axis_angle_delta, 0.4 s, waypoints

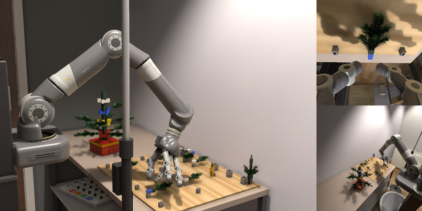R 464 -194 851, -53 -12 -84, 11 -99 7, 25, tips 0 -25 176, 30 124 157, 0 23 178, -30 125 157. Base. Camera -204 -1408 1436, 48 85 -21, 87 -49 1

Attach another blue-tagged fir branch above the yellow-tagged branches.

position: -0.4 -0.8 -2.9; rotation: -0.46 0.89 0.00 0.5; gripper: 2.6; thumb: 0.0 0.0 0.0; index: 0.0 -0.1 0.0; middle: 0.0 0.1 0.0; ring: 0.0 0.0 0.0
base: 0.0 0.0 0.0
